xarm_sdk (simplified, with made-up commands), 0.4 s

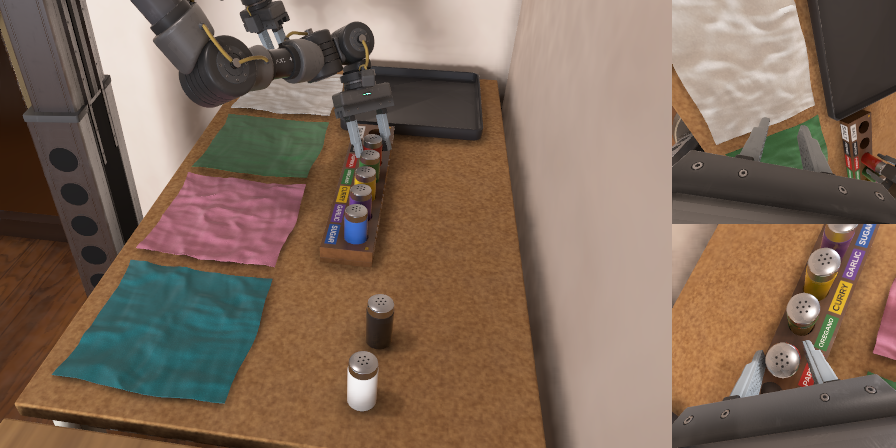R 553 -160 70, 23 -45 -86, -89 -46 0, 52. L 336 161 134, 34 -5 -94, 74 -61 30, 40. Base. Camera 503 -1211 677, -2 80 -61, 100 3 0
right.set_servo_cartesian([552.8, -160.0, 70.1, -180.0, -30.4, -62.6])
right.set_gripper_position(401)
left.set_servo_cartesian([336.4, 161.5, 133.9, 162.5, -9.8, 53.5])
left.set_gripper_position(309)
base.move(0.0, 0.0, 0.0)

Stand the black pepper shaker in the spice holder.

right.set_servo_cartesian([552.8, -172.6, 114.9, -179.9, -30.3, -62.6])
left.set_servo_cartesian([336.7, 161.2, 134.1, 162.5, -9.8, 53.5])
